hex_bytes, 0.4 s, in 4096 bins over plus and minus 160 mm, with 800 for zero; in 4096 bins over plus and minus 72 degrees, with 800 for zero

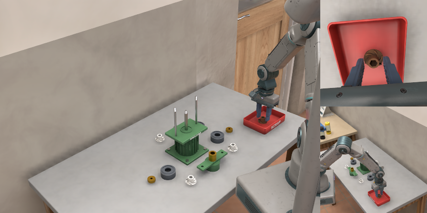R 413 905 1386, 0 100 0, -67 0 74, 36. Camera 1719, -3 51 86, 100 6 0

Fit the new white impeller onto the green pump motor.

9898E95338007FE8ACAD1
